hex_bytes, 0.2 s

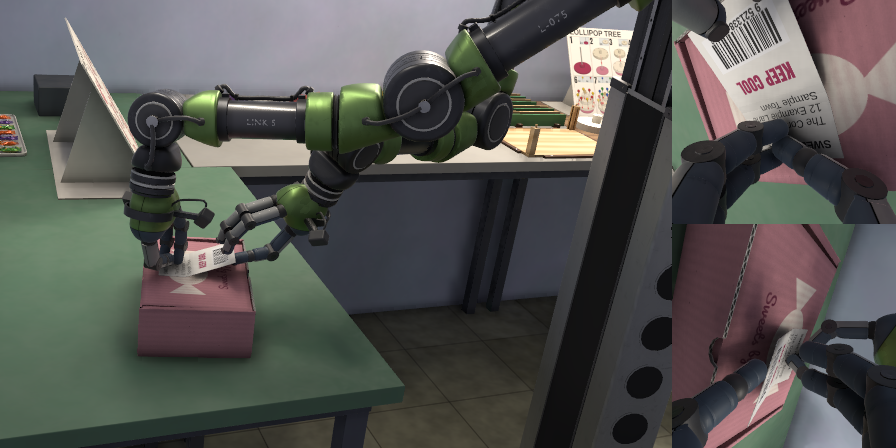R -83 536 1147, -79 57 -24, -41 -77 -49, 24, tips 0 -21 145, 12 20 147, -12 20 146. L -179 563 1146, 13 86 49, -24 51 -83, 0, tips 0 0 143, 12 -6 147, -12 -6 147. Base. Camera 650, 5 38 92, 99 -13 0

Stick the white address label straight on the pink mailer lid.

8047F17E5800800800D27800800800800800800800800800800800800800800800FFF800800800800800800800800800800800800
